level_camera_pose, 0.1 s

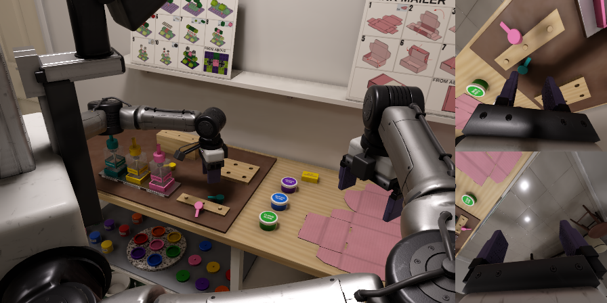R 262 401 528, 0 100 0, 50 0 -87, 94. L -44 619 919, 0 100 -1, -31 0 95, 45. Base. Camera 728, 0 51 86, 100 -1 0
R565600382500600500550500413094 L489655480500600499469500595045 B500500500

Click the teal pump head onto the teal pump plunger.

L495664477500600500480500598045
